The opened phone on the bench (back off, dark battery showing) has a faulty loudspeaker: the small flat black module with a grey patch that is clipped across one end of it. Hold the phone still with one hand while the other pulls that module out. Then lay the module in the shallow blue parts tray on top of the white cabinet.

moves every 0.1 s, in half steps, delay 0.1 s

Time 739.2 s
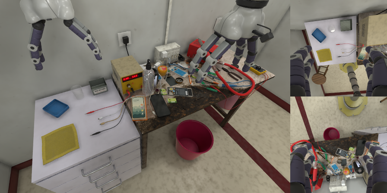C547 R582593373500600500405500469201t529383735i529616735m471616735r471384735e679532310 L422585385500600500595500531202t529617735i529383734m471383734r471617734e395508270

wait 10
Rt500512505i500494503m500494503r500506503
Rt500558516i500470511m500470511r500530511
Rt500609511i500435516m500435516r500565516
Rt500642484i500421513m500421513r500579513
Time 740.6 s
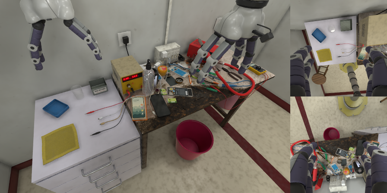C547 R582593373500600500405500469157t530418747i529601741m471601741r471399741e679532310 L422585385500600500595500531202t529617735i529383734m471383734r471617734e395508270

Rt500621462i500428504m500428504r500572504
Rt500569467i500456499m500456499r500544499
hold
Rt500525482i500472498m500490498r500510498
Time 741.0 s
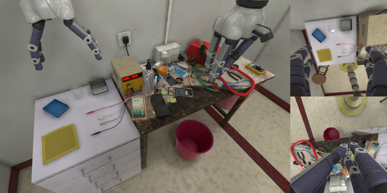C547 R582593373500600500405500469000t530532732i529550752m471522750r471478750e679532310 L422585385500600500595500531202t529617735i529383734m471383734r471617734e395508270

Rt500522484i500475499
Rt500522482i500472498
Rt500524481i500474498 L499500498
Rt500526479i500482499 L497500497
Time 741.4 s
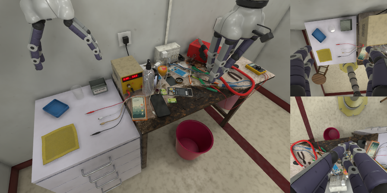C547 R582593373500600500405500469000t530530733i529549753m471515748r471485748e679532310 L422585385500600500595500531202t529617735i529383734m471383734r471617734e395508270

Rt500526479i500483499 L494498496500498500500
Rt500525478 L491498495
Rt500529474 L488498492502498499500
Rt500528474 L485498491502498499500
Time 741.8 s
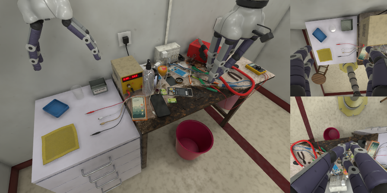C547 R582593373500600500405500469000t530534729i529553753m471514748r471486748e679532310 L421585384500600500595500532202t529617735i529383734m471383734r471617734e394508269

Rt500523478 L483496490502496499500
Rt500525475 L480496489501496497500
Rt500522478i500478499 L479498485501496497500
Rt500519481i500478499 L476498484501496497500e487502477
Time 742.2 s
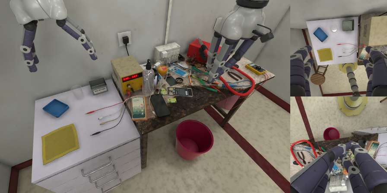C547 R582593373500600500405500469000t530536726i529555753m471514748r471486748e679532310 L417584381501600502594498534202t529617735i529383734m471383734r471617734e391509266

Rt500522479 L477496481502496499500
Rt500521481i500478499 L477496479502496499500
Rt500524478i500479500 L472500479501494497500
Rt500520482i500478499 L470500480501494497500
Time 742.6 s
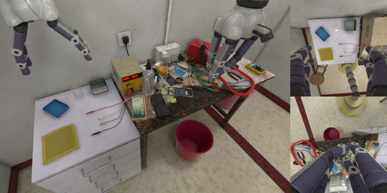C547 R582593373500600500405500469000t530536726i529553752m471514748r471486748e679532310 L413584378502600503593497536202t529617735i529383734m471383734r471617734e387510260

Rt500523479i500479500 L471500477501494497500
L472500474501494497500e480508467
Rt500524478i500480500 L472502474503494497500e479510465
Rt500523479i500478499 L472506473503494497500e478514466
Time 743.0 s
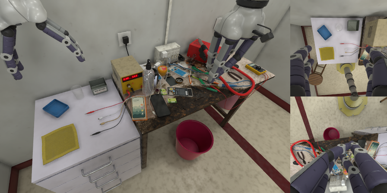C547 R582593373500600500405500469000t530536726i529555753m471514748r471486748e679532310 L406584373505600505591493541202t529617735i529383734m471383734r471617734e382513254

Ri500479500 L472508473500494496500e476518467
Rt500523480i500480500 L474508472500494496500e476520467
Ri500479500 L474508472502494495500e476522467
Rt500523481i500481499 L475512471502494495500
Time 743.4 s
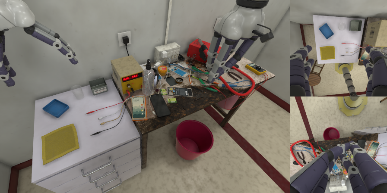C547 R582593373500600500405500469000t530535726i529555753m471514748r471486748e679531310 L400585367508599508589489545202t529617735i529383734m471383734r471617734e377516246

Rt500524480 L478514472501494493500
Rt500523481 L480516471501496493500
Rt500525480i500478499 L482518471501496493500
Rt500524482i500478499 L484520472500496494500
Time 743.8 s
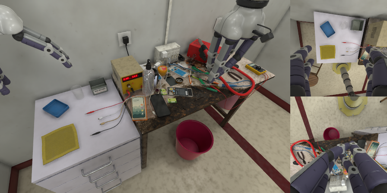C547 R582593373500600500405500469000t530533727i529556752m471514748r471486748e679532310 L396588361513599511586483548202t529617735i529383734m471383734r471617734e370523238

Rt500525481i500478498 L488522475500496494500
Rt500523482 L491524478501496493500
Rt500523481i500480498 L493526477501496493500
Rt500516486i500475498 L497526477501498491500
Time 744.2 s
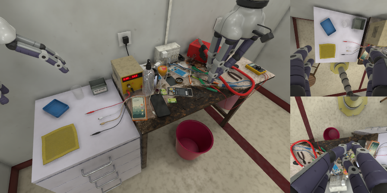C547 R582593373500600500405500469000t530539725i529556752m471514748r471486748e679532310 L394593356518598513583478551202t529617735i529383734m471383734r471617734e364532231

Rt500516485i500474499 L503526481501500491500
Rt500517484 L507528484501500491500e476546484
Rt500515486 L511528485501500491500e477550486
Rt500521480i500475500 L514528486501500491500e478550487
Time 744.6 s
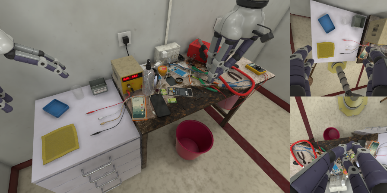C547 R582593373500600500405500469000t530539724i529556752m471514748r471486748e679532310 L395599352524596515581472551202t529617735i529383734m471383734r471617734e359541226

Rt500518484 L519528488501500491500e479552491
Rt500516486 L522528491501502493500e481552495
Rt500518484i500478500 L527528493501504491500e483552500
Rt500523479i500477499 L533526495501504491500e484552502
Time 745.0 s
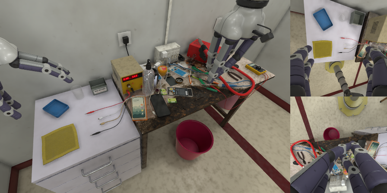C547 R582593373500600500405500469000t530537725i529557753m471514748r471486748e679532310 L399605350530594516580466550202t529617735i529383734m471383734r471617734e355552223

Rt500518485 L535526497501504491500e483556507
Rt500521483i500477498 L540524497503506492500e485556510
Rt500519484i500475498 L542520498503506492500e487554512
Rt500516486i500476499 L548520500501506493500e489556520
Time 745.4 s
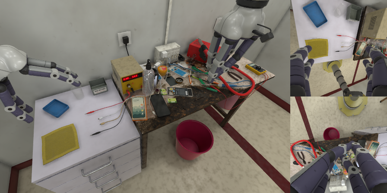C547 R582593373500600500405500469000t530540724i529556752m471514748r471486748e679531310 L407610349536592517579460546202t529617735i529383734m471383734r471617734e351563224

Rt500516485i500474499 L550518501501508493500e490554523
Rt500517484 L553516504503508492500e492554527
Rt500515486i500474500 L555512503503508492500e493550526
Rt500518484 L557510503503508492500e497542529
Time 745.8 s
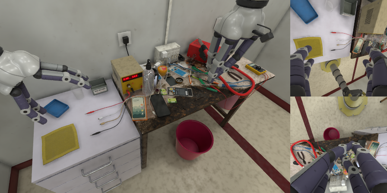C547 R582593373500600500405500469000t530539724i529556752m471514748r471486748e679532310 L418613350541589518579455542202t529617735i529383734m471383734r471617734e349574228

Rt500516485i500475500 L557508503502510495500e498540531
Rt500520483i500478500 L562504503504510494500e499538535
Rt500518485 L562502503504510494500e500538537
Rt500521483i500479499 L564500502505512496500
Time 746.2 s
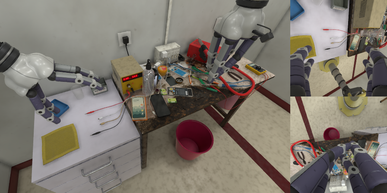C547 R582593373500600500405500469000t530536726i529557753m471514748r471486748e679532310 L431614350546587517580451535202t529617735i529383734m471383734r471617734e349583234

Rt500518486i500479499 L564500502503512497500
Rt500520484i500478498 L563498500503510497500
Rt500522481i500475498 L563496500505510496500
Rt500516485i500475499 L561494497506512498500e505518535
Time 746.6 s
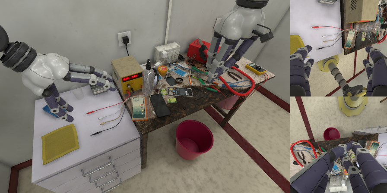C547 R582593373500600500405500469000t530540724i529557752m471514748r471486748e679532310 L445614350548586516582449528202t529617735i529383734m471383734r471617734e350590243

Rt500520481i500474499e502498499 L561492497506512498500e508512536
Rt500516485 L563492496506512498500e507510538
Rt500514487i500474500 L562490494506512498500e509506539
Rt500517485e501496497 L562488494506510500500e509504539
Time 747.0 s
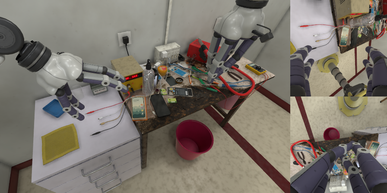C547 R582593373500600500405500469000t530540723i529557752m471514748r471486748e679531310 L458612349550585516583448519202t529617735i529383735m471383734r471617734e351593251

Rt500515486 L555490493504510500500e509502537
Rt500519484i500478500e501500497 L553490492504510500500e510500535
Rt500516486i500476499e501506502 L553490492504510500500e511496532
Rt500519484i500477499 L549488489506510500500e510496530
